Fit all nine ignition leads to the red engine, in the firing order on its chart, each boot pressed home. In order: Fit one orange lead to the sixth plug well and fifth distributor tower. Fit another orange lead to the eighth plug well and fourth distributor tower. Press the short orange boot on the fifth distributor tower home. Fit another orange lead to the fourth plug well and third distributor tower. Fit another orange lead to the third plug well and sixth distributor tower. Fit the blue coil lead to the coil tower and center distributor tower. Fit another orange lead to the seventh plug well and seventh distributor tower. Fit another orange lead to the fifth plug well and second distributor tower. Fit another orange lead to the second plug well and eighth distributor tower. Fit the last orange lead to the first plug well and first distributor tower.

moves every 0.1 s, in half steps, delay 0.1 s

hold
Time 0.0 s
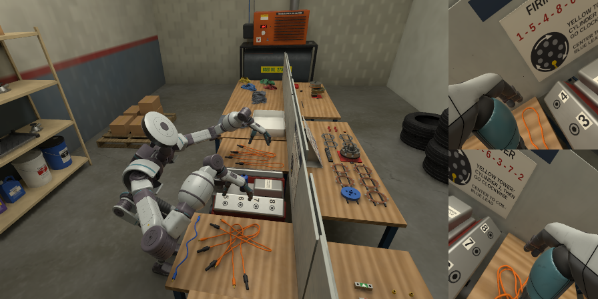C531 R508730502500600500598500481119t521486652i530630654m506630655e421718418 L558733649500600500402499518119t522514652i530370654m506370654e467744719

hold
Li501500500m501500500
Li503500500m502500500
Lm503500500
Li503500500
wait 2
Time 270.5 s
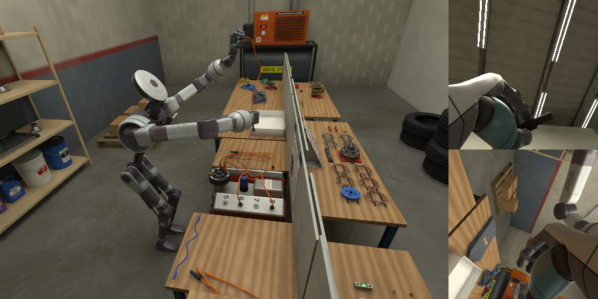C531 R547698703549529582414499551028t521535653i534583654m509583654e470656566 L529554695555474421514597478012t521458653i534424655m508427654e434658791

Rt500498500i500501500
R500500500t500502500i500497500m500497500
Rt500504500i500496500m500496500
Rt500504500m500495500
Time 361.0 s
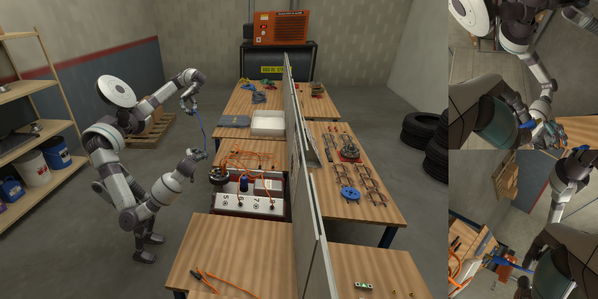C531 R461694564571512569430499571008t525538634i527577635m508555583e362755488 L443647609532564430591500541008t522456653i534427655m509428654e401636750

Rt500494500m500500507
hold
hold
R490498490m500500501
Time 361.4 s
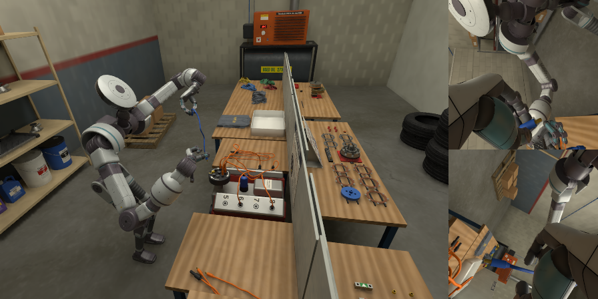C531 R461694564571512569430499571019t524530634i525586635m508554592e362755488 L443647609532564430591500541008t522456653i534427655m509428654e401636750

R471496475m500500501
R453490470500506500500t500497500i500503500e457508479
R441482480500514500500t500494500i499506500e445510476
R432476496500524500500e433510472
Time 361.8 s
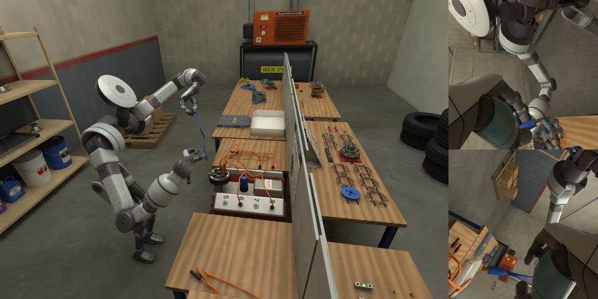C531 R456693560572512568431499573020t524530634i525587635m508554593e356756485 L443647609532564430591500541008t522456653i534427655m509428654e401636750

R426470512500530500500e425506467
R423468521500534498500e427500468
R423466525500536498500e433494468
R431470524500532500500
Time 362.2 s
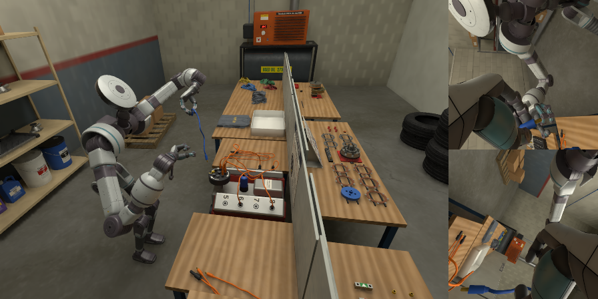C531 R440687562587513548451500587028t524525634i524592636m508555593e338756476 L443647609532564430591500541008t522456653i534427655m509428654e401636750

R443474520502526498500
R461482515502518498500
hold
hold
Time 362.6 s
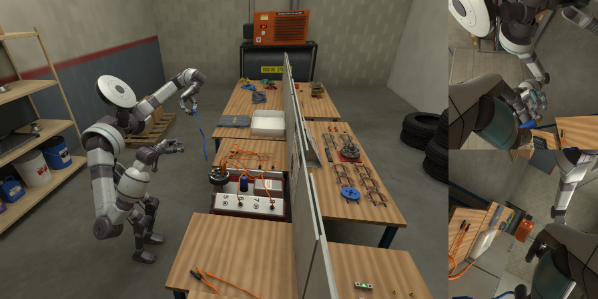C531 R429682565594512532467500595028t524525634i524592636m508555593e333754473 L443647609532564430591500541008t522456653i534427655m509428654e401636750

R502502498
hold
hold
Rt500498503i500503505m500500504
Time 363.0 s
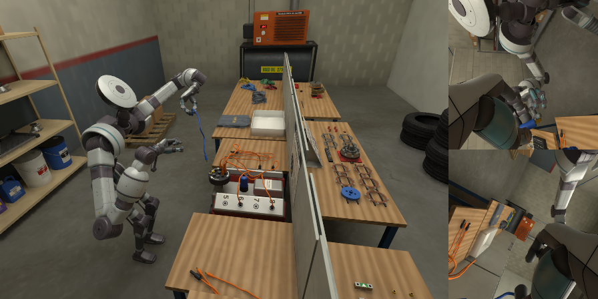C531 R429682565594512533467500594028t524525634i524592636m508555593e333754473 L443647609532564430591500541008t522456653i534427655m509428654e401636750

Rt500489513i501514515m499504524
Rt501475519i502528518m498530551
Rt498469515i508528513m500559555
Rt499473505i507521503m501561536
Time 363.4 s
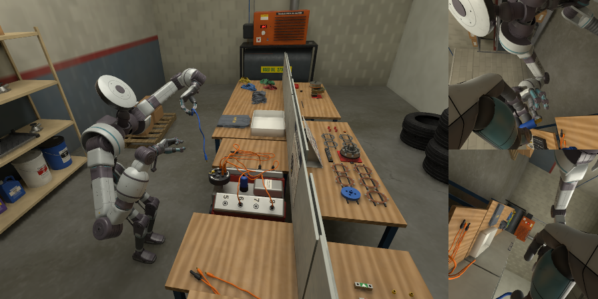C531 R429682565594512533467500594064t525507650i525615653m507568632e333754473 L443647609532564430591500541008t522456653i534427655m509428654e401636750

Rt497485499i507508499m503547511
Ri503504499m502525500
hold
hold
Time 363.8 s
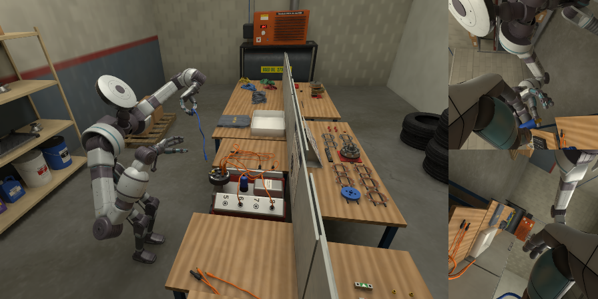C531 R429682565594512533467500594119t522487652i533629654m509627655e333754473 L443647609532564430591500541008t522456653i534427655m509428654e401636750

Rt500508501i500494501m500496500
Rt500512501i500490501m500491500
Rt500514501i500488500m500488500
Rt500512500i500490499m500489500
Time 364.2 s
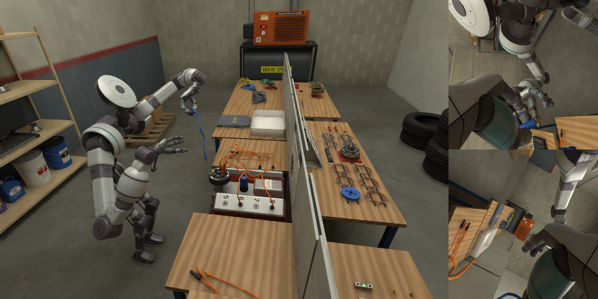C531 R429682565594512533467500594106t522496653i533621655m509623654e333754473 L443647609532564430591500541008t522456653i534427655m509428654e401636750

Rt500511500i500490500m500489500
Rt500511500i500490500m500489500
Rt500511500i500489500m500489500
Rt500511500i500489500m500489500
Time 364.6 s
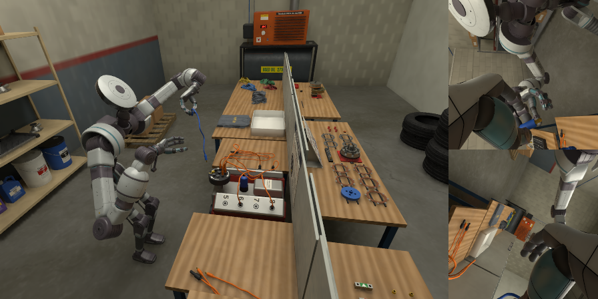C531 R429682565594512533467500594079t522510653i533608654m509609654e333754473 L443647609532564430591500541008t522456653i534427655m509428654e401636750

Rt500511500i500489500m500489500
Ri500495500m500489500
Rt500502500i500495500m500495500
Rt500501500i500496500m500496500
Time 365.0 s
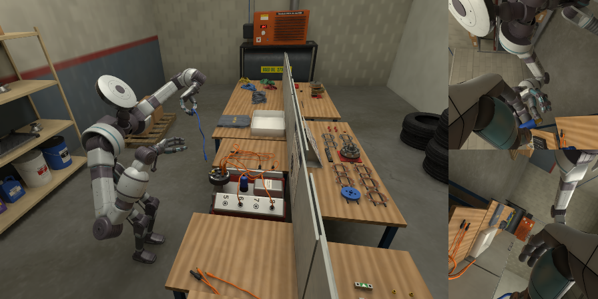C531 R429682565594512533467500594055t522521653i533597654m509596654e333754473 L443647609532564430591500541008t522456653i534427655m509428654e401636750

Ri500498500m500499500
Rt500499500
Rt500501500i500499500m500499500
Rt500506500i500497500m500497500
Rt499500500i501500500m500499500
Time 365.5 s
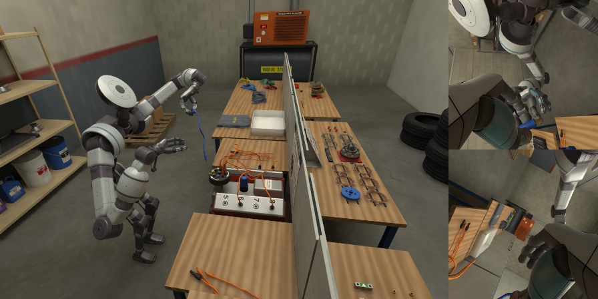C531 R429682565594512533467500594051t522522653i533594654m509593654e333754473 L443647609532564430591500541008t522456653i534427655m509428654e401636750

Rt500502500i500499500m500499500
Rt500498500m500501500
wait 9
R514510492492494500500t500503500i500498500m500498500
R529522485482486497500t500505500i500496500m500495500
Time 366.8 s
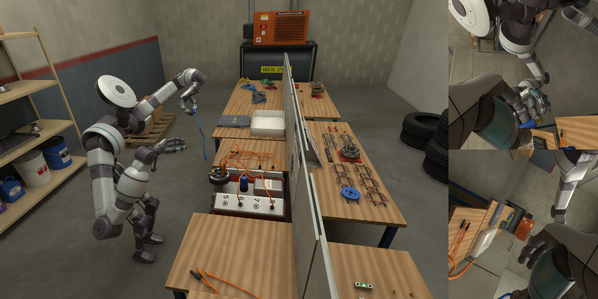C531 R429682565594512533467500594050t522522653i533593654m509593654e333754473 L443647609532564430591500541008t522456653i534427655m509428654e401636750

R541530479476480497500
R545534475474478497500t500504500i500499500m500499500
R547536474472478497500t500499500m500499500
R547536474472478497500t500501500i500499500m500499500
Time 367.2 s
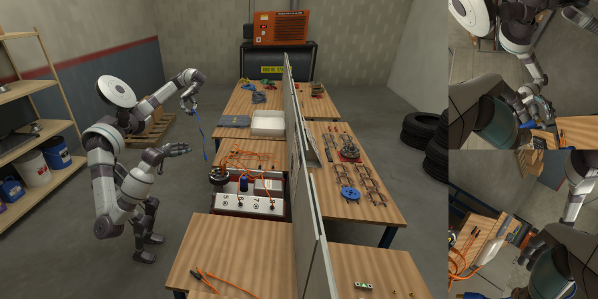C531 R438689560588516544454517587041t522527653i533589654m509589654e339748470 L443647609532564430591500541008t522456653i534427655m509428654e401636750

R547536476472478499500t500508499i500495500m500495499
R549536478472478499500t500501500i501500500m500499500e550470498
R549532484474480497500i501500500m500501500e552474504
R548528492478484497500i500502500e550478508
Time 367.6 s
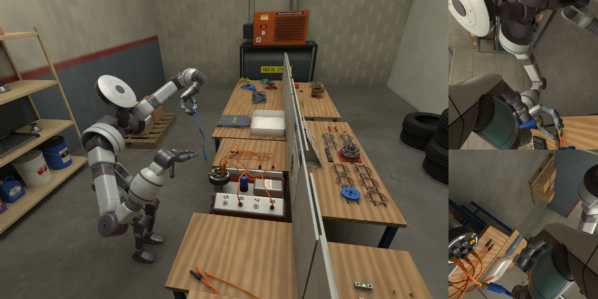C531 R448697556580524555441534573036t522531653i534587654m509586654e349742469 L443647609532564430591500541008t522456653i534427655m509428654e401636750

R544522505484490499500e548486510
R539516517
R537512525
R533506525498500500500
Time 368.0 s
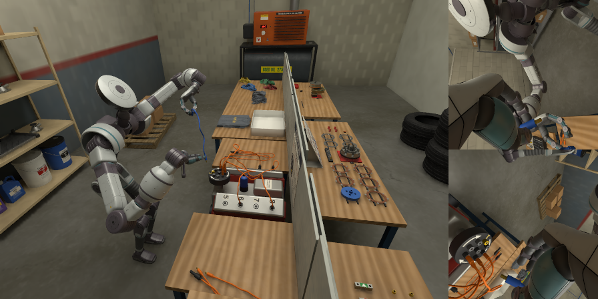C531 R457702557577528558436541565040t521528653i533588654m509588654e358741473 L443647609532564430591500541008t522456653i534427655m509428654e401636750

R519504519
hold
hold
hold
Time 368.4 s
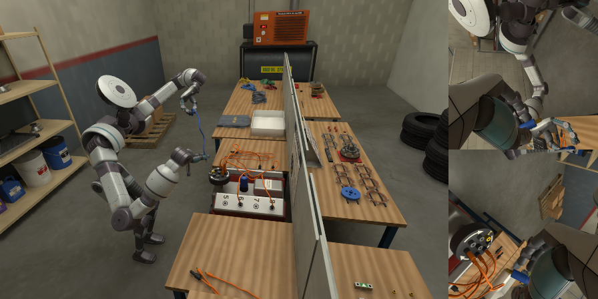C531 R461702561577528558436542565040t521528653i533589654m509588654e361741474 L443647609532564430591500541008t522456653i534427655m509428654e401636750

hold
Rt500502500i500499500m500499500
R502498502502500498500t500505500i500496500m500496500
hold
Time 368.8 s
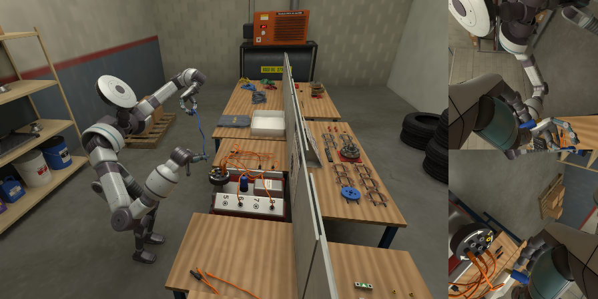C531 R460702561577528557436542565039t522529653i533588654m509588654e361741474 L443647609532564430591500541008t522456653i534427655m509428654e401636750

Rt500504500i500496500m500496500
Rt500504500i500496500m500496500
Ri500496500m500496500
Rt500503500i500496500m500496500
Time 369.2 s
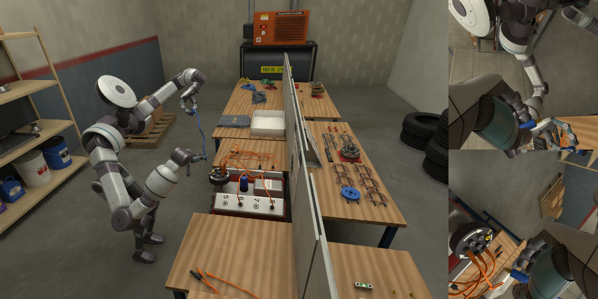C531 R460702561577527558436542565027t522535653i533582654m509582654e360741474 L443647609532564430591500541008t522456653i534427655m509428654e401636750

Rt500503500i500496500m500496500
Rt500504500i500496500m500496500
Rt499504500i500495500m500496500
Rt499504500i500495500m500496500
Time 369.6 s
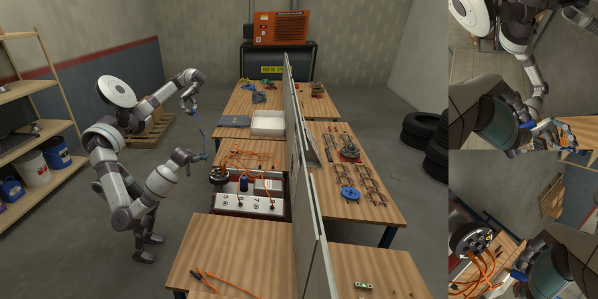C531 R461702561577527558436542565018t522539653i533577655m509577654e360741474 L443647609532564430591500541008t522456653i534427655m509428654e401636750

Rt500504500i500495500m500496500
Rt500504500i500495500m500496500
Rt500502500i500497500m500495500
Rt500499500i500501500m500495500
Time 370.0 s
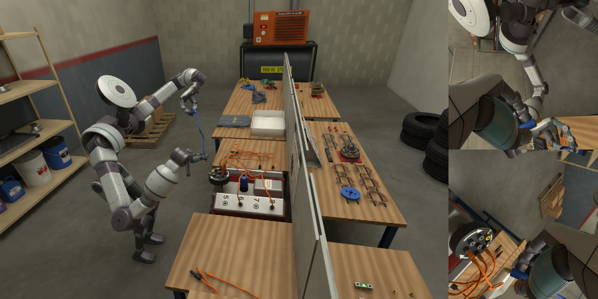C531 R461702561577527558436542565011t521541654i534573655m509572654e360741474 L443647609532564430591500541008t522456653i534427655m509428654e401636750

Rt500502500i500498500m499500500
Rt501509498i499495499m500499499
Rt501516496i499492498m500497498
Rt502518494i498491497m500493497
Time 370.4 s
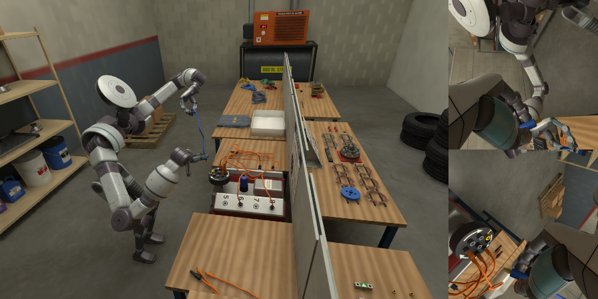C531 R461702561577527558436542565009t521542654i534572655m509572654e360741474 L443647609532564430591500541008t522456653i534427655m509428654e401636750

Rt502518494i498490496m499492496
hold
Rm499492497
hold
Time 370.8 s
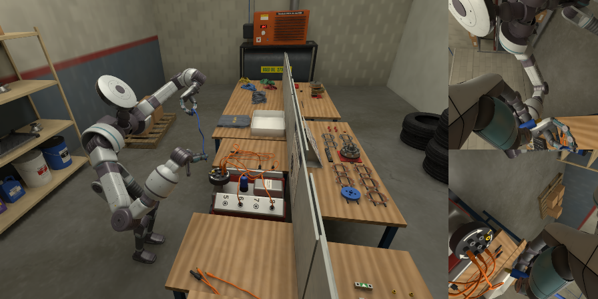C531 R461702561577527558436542565008t521543653i533572655m509571654e360741474 L443647609532564430591500541008t522456653i534427655m509428654e401636750

hold
hold
Rt503521493i498488496m499491496 L524520493498502500500t502479492i498511496m499510495
Rt504529489i497484495m499487494 L551540484494502498500t503472490i498514495m498513494
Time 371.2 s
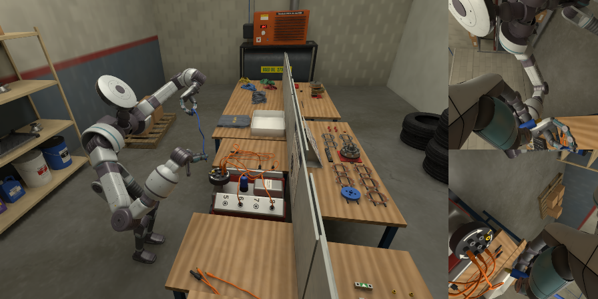C531 R460702561577527558437542565008t521543653i533572655m509571654e361741474 L445648609532564430591500541008t522456653i534427655m509428654e402637750

Rt504530488i497484494m499486493 L573558478490502498500t503472489i498515495e533524481
Rt504531488 L583562477488502498500m499514493
Ri497483493 L585566475488502498500t503472488i497516494
L583566473490502498500m499515493
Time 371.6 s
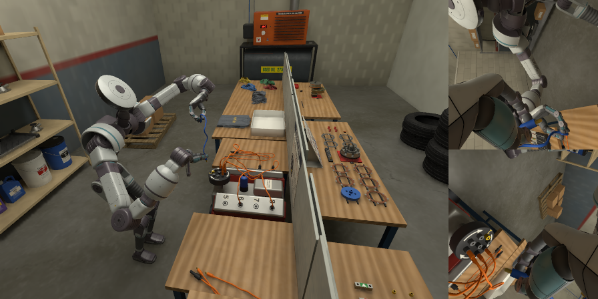C531 R461702561577527558436542565007t521543653i533571655m509570654e360741474 L461661604531558424592502539007t521455653i535428655m510428654e411643745

L583564475490502496500t503471488
L583566475490502496500e545538462
L583568475488502498500e545538458
R500502502502500500500 L583564473488502498500
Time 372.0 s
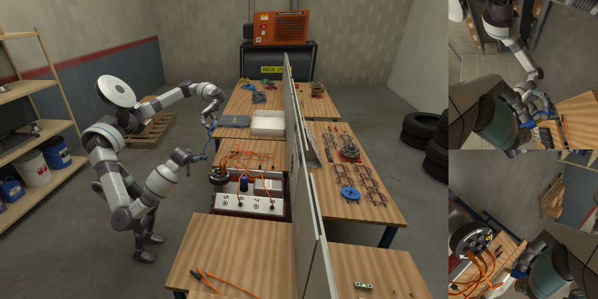C531 R461702561577527558437542565007t521543653i533571655m509570654e360741474 L479675598530551419593503536007t521455653i534428655m509428654e421651736

R500516514508506506500 L583568473490502496500
R501526526516512511500 L585564473490502496500
R499540538521516517500 L583566475490502496500
R497544544523518519500 L583566475488500496500e540546443
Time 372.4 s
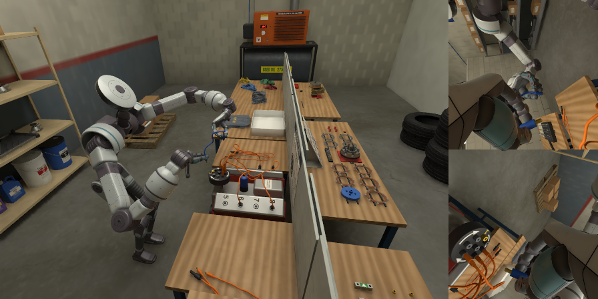C531 R461707565579528554439530573007t521543653i533571655m509570654e357747477 L496689593529544415594504534007t521455653i534428655m509428654e430662725

R498548548525520519500 L583564473488500496500
R498548548525520519500 L583564473490500498500
R498548546525520519500e469558541 L583566473490502498500
R499548544525520519500 L581568475490502496500
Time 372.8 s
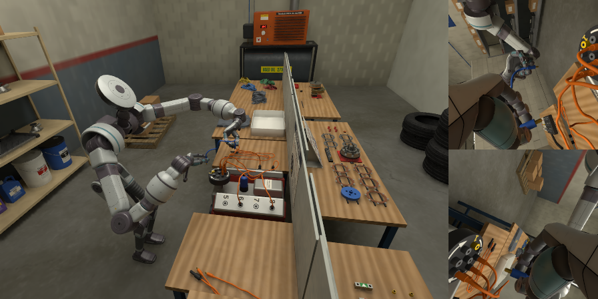C531 R461717575583531547448507585007t521543653i533571655m509570654e351758484 L514702587528537411595505531007t521455653i534428655m509428654e439673710

R503564542522516515500 L565580478492500496500
R509576536518512511500 L545590485494498498500
R517584527510506506500 L522592493e509546466
R525580521504502502500 L508582498
